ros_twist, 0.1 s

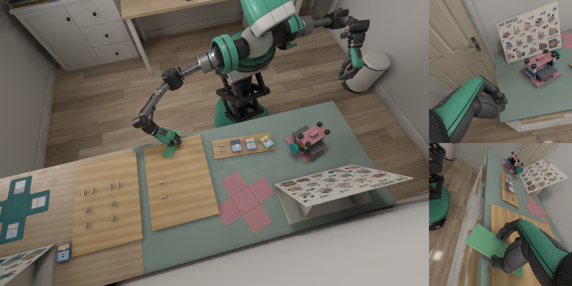R 320 -647 25, 1 1 -100, 62 79 2, 41, tips 16 20 124, 23 75 125, 6 76 124, -10 41 64, -21 39 57. L 475 252 213, 0 -31 -95, -100 0 0, 0, tips 13 -43 124, 24 -50 125, 6 -53 125, -10 -41 60, -21 -40 55. Base. Camera 881 -622 1021, -40 16 -90, 44 90 -4

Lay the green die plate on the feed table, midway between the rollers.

right_twist: {linear: {x: 0.000, y: 0.000, z: 0.000}, angular: {x: 0.00, y: -0.01, z: 0.54}}
right_gripper: {position: 0.025}
right_thumb: {thumb_x: -0.004, thumb_y: -0.038, thumb_z: 0.013}
right_index: {index_x: 0.003, index_y: 0.015, index_z: 0.007}
right_middle: {middle_x: 0.001, middle_y: 0.015, middle_z: 0.007}
right_ring: {ring_x: 0.000, ring_y: -0.001, ring_z: -0.010}
right_little: {little_x: 0.000, little_y: 0.000, little_z: 0.000}
left_twist: {linear: {x: 0.000, y: 0.000, z: 0.000}, angular: {x: 0.00, y: 0.00, z: 0.00}}
left_gripper: {position: 0.000}
left_thumb: {thumb_x: 0.000, thumb_y: 0.000, thumb_z: 0.000}
left_index: {index_x: 0.000, index_y: 0.000, index_z: 0.000}
left_middle: {middle_x: 0.000, middle_y: 0.000, middle_z: 0.000}
left_ring: {ring_x: 0.000, ring_y: 0.000, ring_z: 0.000}
left_little: {little_x: 0.000, little_y: 0.000, little_z: 0.000}
cmd_vel: {linear: {x: 0.000, y: 0.000}, angular: {z: 0.00}}
